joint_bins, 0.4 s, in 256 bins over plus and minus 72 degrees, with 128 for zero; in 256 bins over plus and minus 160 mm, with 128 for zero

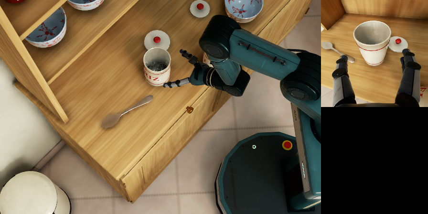R joints 44 -13 82 127 -1 -92 89, 469 -277 997, 77 -44 -47, -50 -87 0, 106, tips 0 -64 122, 10 63 123, -10 62 123. Torso joints 901. Camera 548 343 2408, -2 -33 -94, -100 5 0

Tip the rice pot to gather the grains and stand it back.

125 130 132 104 128 148 128 255 128 128 128 128 128 128 128 128 128 128
